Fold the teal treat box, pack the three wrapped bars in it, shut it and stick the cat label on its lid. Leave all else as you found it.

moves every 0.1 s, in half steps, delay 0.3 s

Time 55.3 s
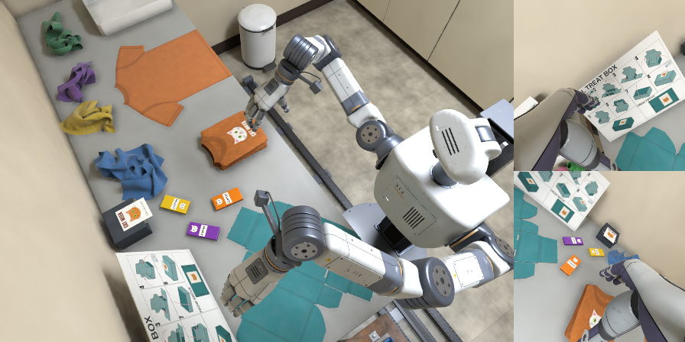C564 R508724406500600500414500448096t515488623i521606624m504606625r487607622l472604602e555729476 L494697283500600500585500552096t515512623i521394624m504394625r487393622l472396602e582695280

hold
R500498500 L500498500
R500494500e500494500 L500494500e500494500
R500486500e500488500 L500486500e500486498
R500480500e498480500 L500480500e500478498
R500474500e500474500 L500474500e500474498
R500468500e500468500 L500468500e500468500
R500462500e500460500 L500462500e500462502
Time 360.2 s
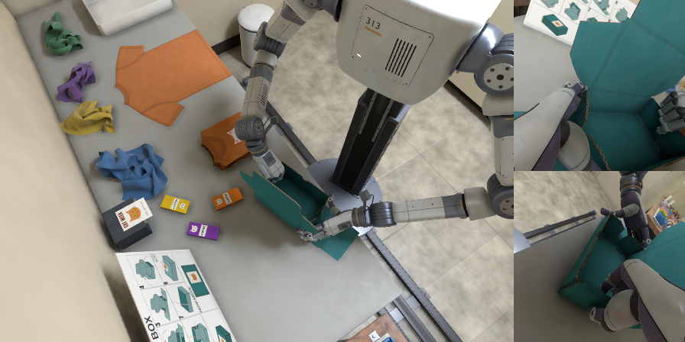C564 R508782384489599492572502431002t515533624i517554623m506546559r490543556l478542551e510716479 L541779352436547562568496573096t509536606i521369606m504370608r488369604l470376585e656712336

R502524506502500498500t501518495i501491497m500499504 L496508504498500500500i500503502
R504544512504500496500t501521493i502488495 L496516508496498502500t504500501
R506550514t502522492i502490495 L494516508496498502500
R504548516 Li500504503
R502548516504498494500i501492497m500500505 L492506506t501499501i500505504
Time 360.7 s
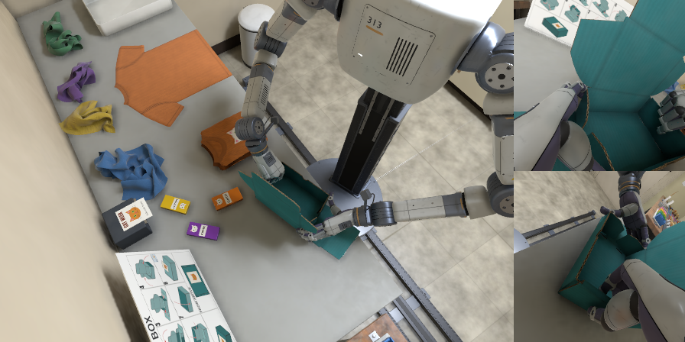C564 R508782384490599492572502431001t515532625i517551623m506545558r490543556l478542551e510716479 L541780353435547560567498574096t515537605i521368605m504370608r488369604l470376584e655712337

hold
Lt499499500
Rt503525492i502492496 Lt498497502m500502502r500502502l500501501
Rt504535485i503483490 L500506494500496500500t498496503m500501501r500506505l501504504
Rt504534486i504482490m500501505 L516504476498492502500t499491507i499507504m500502501
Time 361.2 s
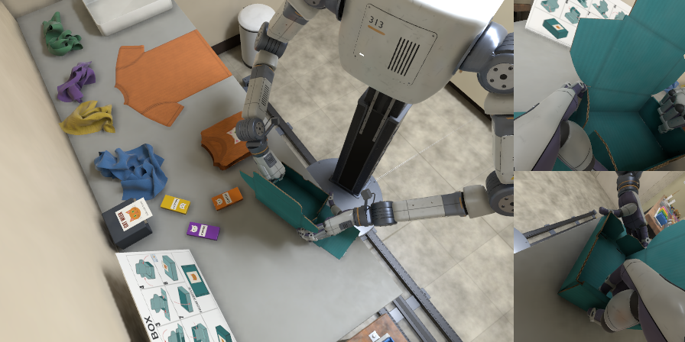C564 R509783383489599493572503431001t515531625i517550622m506545557r490543556l478542551e510716478 L541781353435547560567499574096t517537606i522369606m504370608r488369604l470376584e655713337

R500540516502498494500t502516495i501492496m500500502 L539504453t499487509i499508505m500503501
R500530514502494494500t500498500i499500500m500500501 L559500431500500500500t500489507i500506504m500504502r500502502l500499499
R498522512504492496500t500496500i499502500 L569486423500512500500t500486508i500508504m500505503r500502502
R494512510502494496500t501499500i499500500 L569470435500524500500t501481508i500511505m500507503l500499499
R494504508500496496500t501498500i500502500m500500502 L559464455496532498500t501481507i500510504m500507503
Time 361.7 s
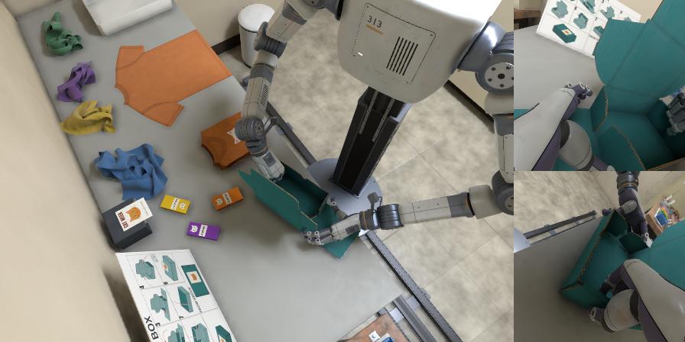C564 R508783384491599493573502432002t514531624i517551622m506545556r490543556l478542551e509716478 L549781344433547557565501576096t515525615i521377612m504374610r488375610l472382591e659708333

R494500506t500495500i499507501m500500504r500499501l500499501 L544466473492534498500t501484505i500508504m500506503r500503502l500502502
R498500504498500498500t500484500i498525502m500499508r500499502l501498504 L528474484486534500500t500494502i500503503m500503503r500505503l500503503
R498498502498500498500t500483500i498527503m500499513r500498506l501499503 L516484492480532502500t499525490i500488496m500494500r500503502l500502502
R500478502t501488500m500500517r500499504l501498505 L510490496476530504500t499519495i500499503m500505507r500512508l500511509
R498452502500500498500r500499506l500500503 L506492500474528504500t499505500i500504505m500508507r500511507l500512509
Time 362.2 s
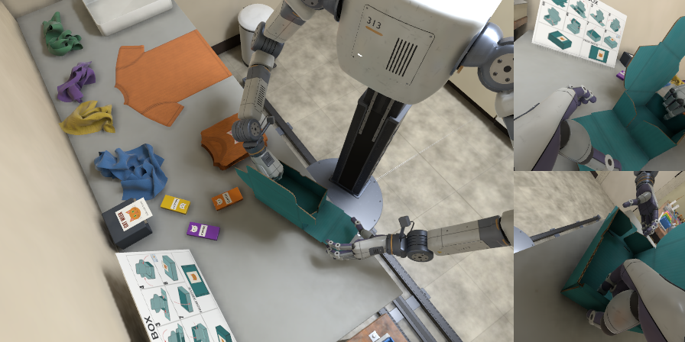C564 R507783385492599493575501434016t514523625i516562624m506544558r490542557l478541552e508716479 L564773333450552570583505556096t516500625i521390618m504383615r488379613l472383593e660689313

R498432500m500501510r500499505l500500503 L502492504474528504500t500495504i500511507m500512508r500510506l500508506
R500424498m500500502r500499503e486488508 L502492504474528504500t500494503m500505503l500503502
R518448476504500496500m500500499r500500502e496508478 L504494504474528504500i500504502m500505503
R545482447508500492500m500500497l501500501e509528438 L504494504474528504500t500487503i500506502m500503500
R555518435510500490500e517536424 L502496504474526502500t500499500i500501500m500501500
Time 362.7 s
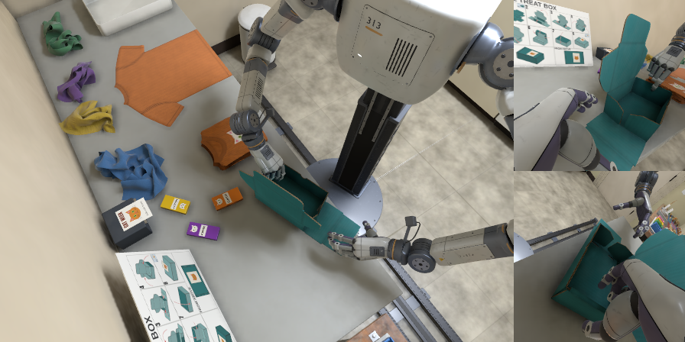C564 R507769385494600493575500434037t515511625i515582626m506544577r490540565l478540558e504713481 L567771333467567567594517529096t515514622i521393623m504391624r488392621l472395602e657682308

R547544443510500492500l500499501e521532430 L500496504474526504500t500503499m500501501
R529566464506500494500l500499501e523522452 L500496506474526504500
R512580488e522514474 L500494508474526504500i500499500
R502576502500500500500 L502494510472528504500
R502562504 L502494508472528504500
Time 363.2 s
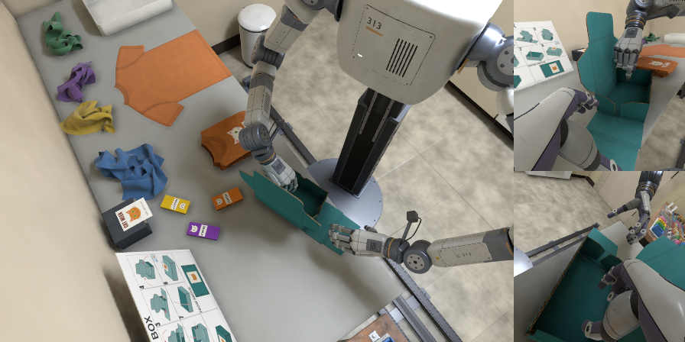C564 R519774372500600501575500434037t515511625i515582626m506544574r490540566l478539559e509720465 L568770334480581555597524499096t515512623i521394624m504393625r488393621l472395602e654677304

R500546500 L502496506474526504500
R500538498 L502496506474526504500
R498532502t499502500i500502500 L502498508474526504500
L500498506474526502500
Rt498505500i499505500 L498498504474526502500
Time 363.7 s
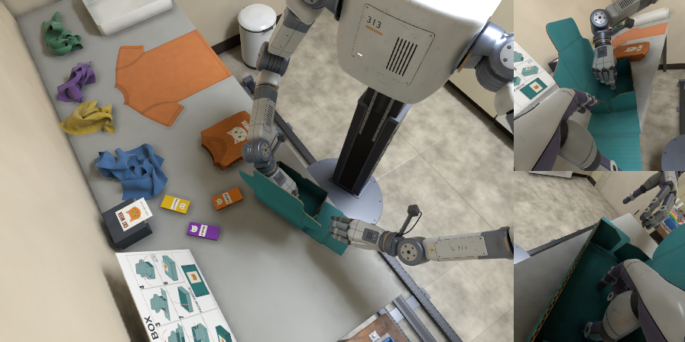C564 R520787372501600500575499434038t516508624i516579625m506544574r490540566l478539560e511722463 L569769336489593536592523469096t515512623i521394624m504394626r488393621l472395602e649671300

R496532504 L496498504474526504500
Rt498506500i499506501 L500498504474526504500
Rt497506500 L502496504474526502500
Rt497507500i498506501 L500498502482520502500
Ri498507500
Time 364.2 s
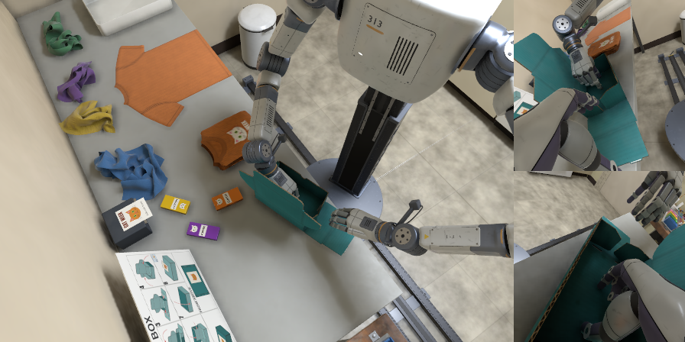C564 R520787372500600500576500434039t516508624i516580625m506544574r490540566l478539560e511722462 L570768337492599514581515443096t515512623i521394624m504394626r488393621l472395602e642663296

Rt496508500i498507500 L496502496
Ri498507500
Rt496508501i498507501
Rt496509500i498508501
hold
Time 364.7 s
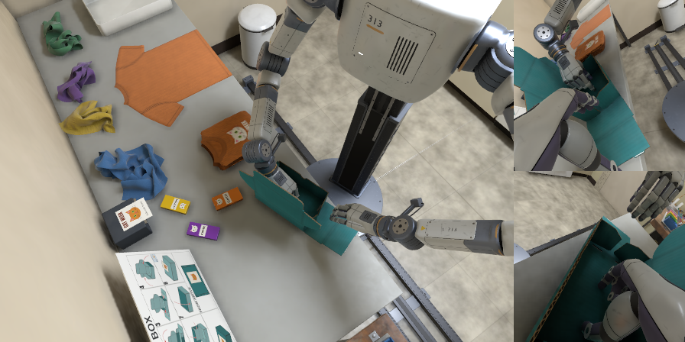C564 R520787372501600500576500434038t516509624i515580625m506544574r490540566l478539560e511722462 L570767338491599506575511435096t515512623i521394624m504394626r488393621l472395602e638660295

Rt496509499 L494504494
Ri499509500 L494504492
Rt496509500
hold
Rt496510500i499509500
hold
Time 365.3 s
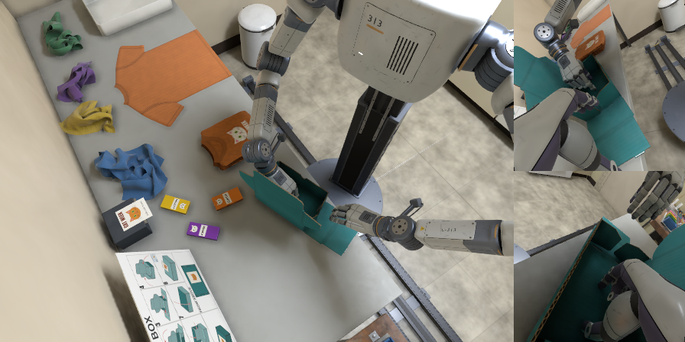C564 R519787372501600500575499434037t516510624i515581626m506544574r490540566l478539560e511722463 L570768338492599506575511435096t515512623i521394624m504394626r488393621l472395602e638660295

Ri499509500 Lm500503500r500501500
Li498500500m499524497r499514502l500504502
Ri499509500 Li496500500m500551480r500546492l502524507
Li495500500m502552461r501560468l506556494
Rt495510499 Lm503533459r503545449l507559465
Ri498510499 Lm502512474r502520459l504536454
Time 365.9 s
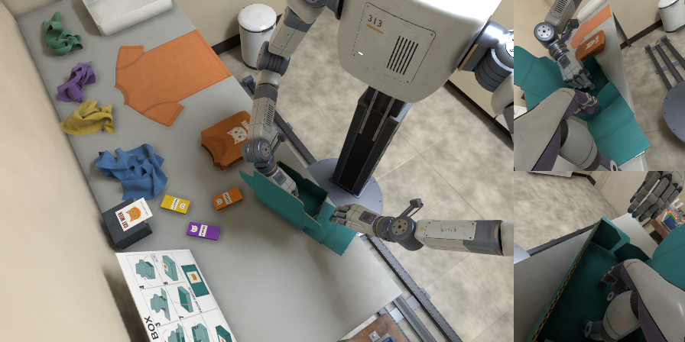C564 R519787372501600500575499434037t516511625i515582626m506544574r490540566l478539560e511722463 L570768338492599506575511435089t515513623i519394624m503423620r487414622l472404606e638660295

Lr501504478l501508469
Lm500501494l500499487
Ri499509500 L496504494m500500495r500500496l501499495
Ll501500498
Ll500500498
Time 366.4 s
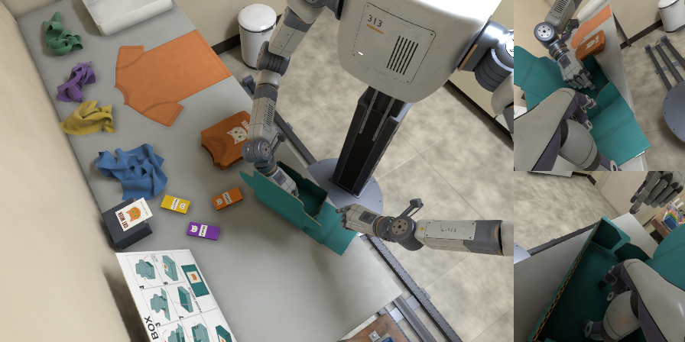C564 R519787372500600500575500434037t515511624i515583625m506544574r490540566l478539560e511722463 L570768338492599506575511435071t515513623i515396624m506456578r490460568l478461563e638660295

Ll500500499
hold
hold
Rt495509500
Ri499508501
Rt494509500
hold
Rt494510499
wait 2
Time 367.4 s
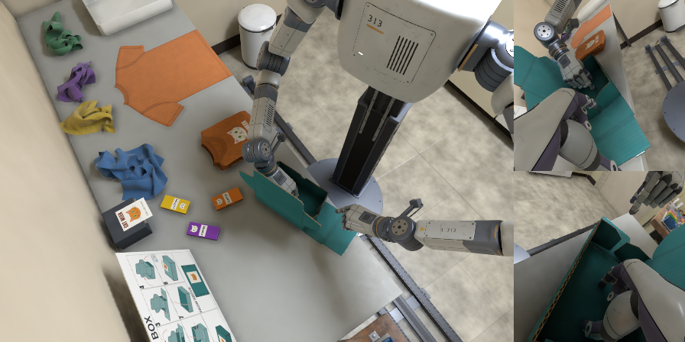C564 R519787372501600500575499434037t515511625i515582626m506544574r490540566l478539560e511722463 L570768337492599506575511435071t515513623i515396624m506456574r490460566l479461560e638661295

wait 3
Rt495510499i499510499
hold
L496510500t500496501i500502500
R500528498t495509499 L488542514500496500500
R500526498 L478568528500494498500t500494501i500504501
Ri499508500 L464558529498494496500t500491502i500504501m500500499r500499499l500500499
R502524498 L452534525496496496500t499496500i499500499m500501500l501500500
Rt496508500 L446516523494498494500t500491501i500502500m500500499r500500499l500500499
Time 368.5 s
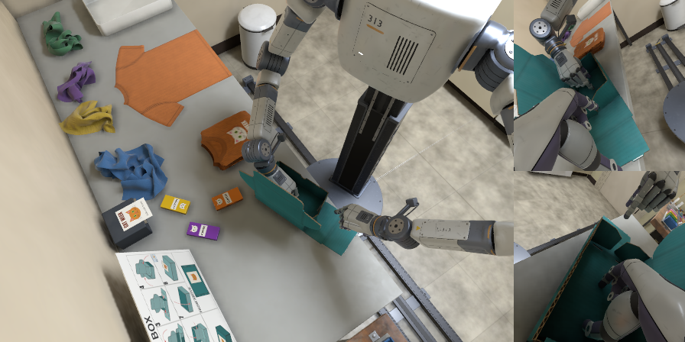C564 R519787372500600500575500434037t515512624i515583625m506544574r490540566l478539560e511722463 L568775341492599506577510437064t516508624i516402626m506456574r490460566l479461560e635668296

L446504523494500492500t500483502i500512502m500500497r500500497l500500498
L452500525494500492500t500500499i500495498m500500501r500500501l500500501
L462500531496500494500t500505499m500500502l500500501
Ri499507500 L473500536498500496500m500500502r500500502
L481500536498500498500t500502500
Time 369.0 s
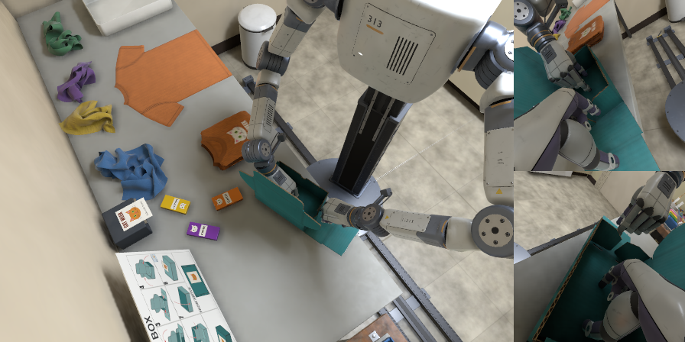C564 R519787372500600500575500434037t515512624i515583625m506544574r490540566l478539560e511722463 L555780349498600501578502438042t515493626i515414628m506457572r490460564l479461558e612668298

Rt497507500 L490502532
L494502528i500493498
L498502516t500489501i500502501m500500498r500500498l500500499
L498500498t501479500i501513501m500500497r500500497l501500497
Ri499507501 L500492472502500500500t501469498i501526501m500500497r500500497
